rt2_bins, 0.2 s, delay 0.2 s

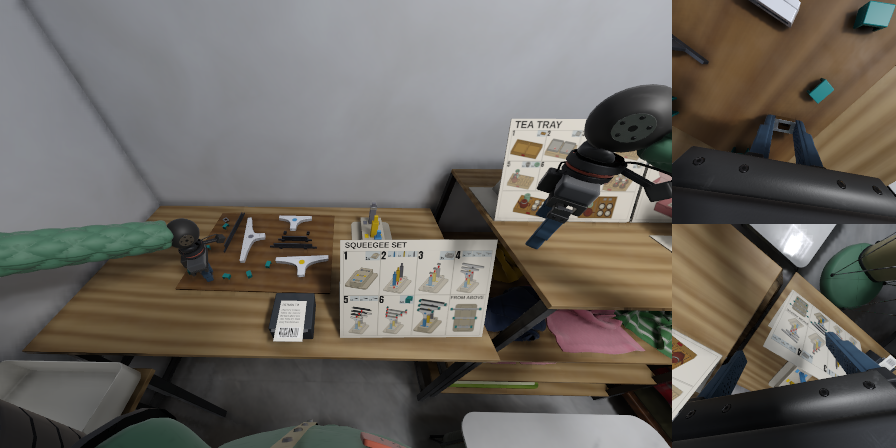R 522 -374 384, 0 0 -100, -82 58 0, 110. L 557 511 23, 0 0 -100, -86 -51 0, 27. Base. Camera 141 9 701, 73 8 -68, 11 -99 0

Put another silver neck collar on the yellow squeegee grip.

0 128 128 128 128 128 128 0 132 119 145 128 127 135 215 128 128 128
